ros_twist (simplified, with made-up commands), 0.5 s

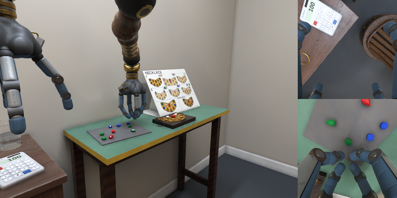R 757 -275 60, 0 -1 -100, 96 -27 0, 22, tips 0 -21 179, 21 0 179, 0 20 179, -21 0 179. L 469 220 223, 0 0 -100, 0 -100 0, 195, tips 0 110 179, 110 0 179, 0 -110 179, -110 0 179. Camera -4 240 323, 76 -62 -20, -63 -78 0

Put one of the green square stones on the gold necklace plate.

right_twist: {linear: {x: 0.001, y: 0.004, z: -0.001}, angular: {x: -0.01, y: 0.00, z: -0.01}}
right_gripper: {position: 0.022}
right_thumb: {thumb_x: 0.000, thumb_y: 0.000, thumb_z: 0.000}
right_index: {index_x: 0.000, index_y: 0.000, index_z: 0.000}
right_middle: {middle_x: 0.000, middle_y: 0.000, middle_z: 0.000}
right_ring: {ring_x: 0.000, ring_y: 0.000, ring_z: 0.000}
left_twist: {linear: {x: 0.000, y: 0.000, z: 0.000}, angular: {x: 0.00, y: 0.00, z: 0.00}}
left_gripper: {position: 0.195}
left_thumb: {thumb_x: 0.000, thumb_y: 0.000, thumb_z: 0.000}
left_index: {index_x: 0.000, index_y: 0.000, index_z: 0.000}
left_middle: {middle_x: 0.000, middle_y: 0.000, middle_z: 0.000}
left_ring: {ring_x: 0.000, ring_y: 0.000, ring_z: 0.000}
